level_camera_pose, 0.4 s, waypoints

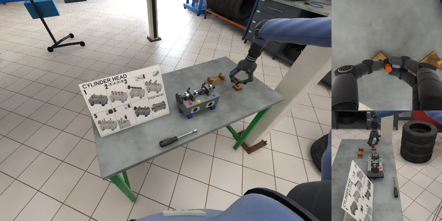R 499 658 823, -7 100 3, -94 -8 34, 10, tips 0 -18 158, 15 14 160, -15 14 160. Base. Head -12 49. Camera 1540, 0 76 65, 100 1 0
R625665456493600503406492534010t500500500i500500500m500500500 B500500500 E500500

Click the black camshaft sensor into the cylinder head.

R600648447493600503406492534000t500511494i500489494m500490495
